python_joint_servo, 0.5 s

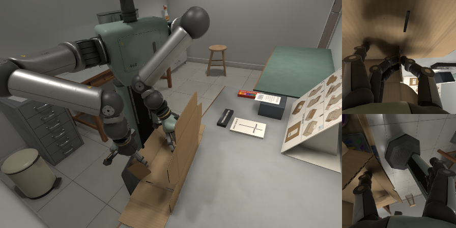R joints 106 47 -121 115 -71 23 -52, 387 -228 829, -34 11 -94, -85 -47 25, 126, tips 0 -74 146, 23 74 146, 0 74 147, -23 74 147. L joints 110 -17 -122 107 -77 2 154, 430 8 818, 33 36 -87, -60 80 10, 0, tips 0 10 142, 23 -72 147, 0 -5 145, -23 -1 145. Torso joints 658. Base. Camera 938 -312 1388, -72 38 -58, 51 85 -9
right.servo_j([1.851, 0.819, -2.106, 2.009, -1.234, 0.393, -0.909])
right.gripper.move(0.126)
right.move_thumb(0.000, -0.074, 0.146)
right.move_index(0.023, 0.074, 0.146)
right.move_middle(0.000, 0.074, 0.147)
right.move_ring(-0.023, 0.074, 0.147)
left.servo_j([1.922, -0.293, -2.132, 1.863, -1.348, 0.030, 2.685])
left.gripper.move(0.000)
left.move_thumb(0.000, 0.010, 0.142)
left.move_index(0.023, -0.072, 0.147)
left.move_middle(0.000, -0.005, 0.145)
left.move_ring(-0.023, -0.001, 0.145)
torso.move(0.658)
base.move(0.000, 0.000, 0.000)

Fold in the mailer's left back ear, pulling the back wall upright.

right.servo_j([1.879, 0.754, -2.069, 1.939, -1.270, 0.467, -0.911])
right.move_thumb(0.000, -0.075, 0.145)
left.servo_j([1.899, -0.299, -2.152, 1.845, -1.338, 0.021, 2.682])
left.move_thumb(0.000, -0.005, 0.134)
left.move_index(0.023, -0.078, 0.145)
left.move_middle(0.000, 0.007, 0.140)
left.move_ring(-0.023, 0.009, 0.140)
